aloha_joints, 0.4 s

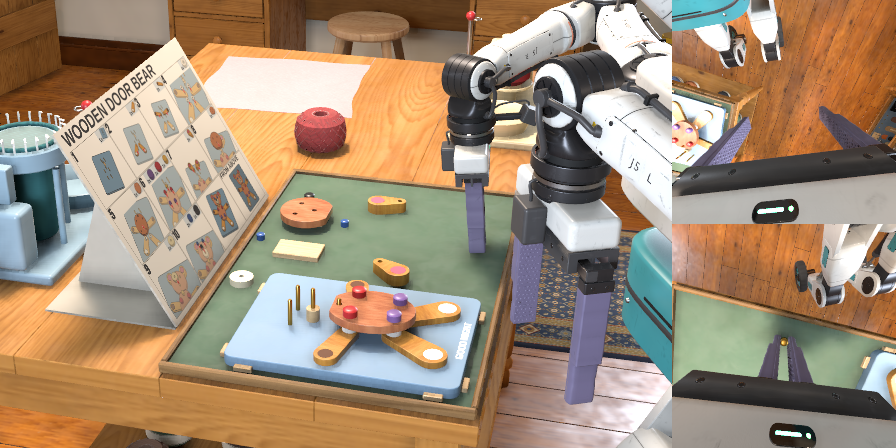R joints 75 107 -82 138 -87 86 -129, 220 -397 823, -10 4 -99, 35 94 0, 14. L joints 115 46 -83 115 117 -104 73, 357 178 1020, 0 0 -100, 0 100 0, 128. Torso joints 274. Camera 750 1000 1601, -19 -87 -45, -98 21 1
[2.006, 0.802, -1.457, 2.006, 2.038, -1.816, 1.282, 1.00, 1.312, 1.871, -1.434, 2.402, -1.513, 1.506, -2.252, 0.11, 0.274]

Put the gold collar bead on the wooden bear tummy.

[2.006, 0.802, -1.457, 2.006, 2.038, -1.816, 1.282, 1.00, 1.332, 1.872, -1.384, 2.402, -1.466, 1.558, -2.259, 0.00, 0.274]
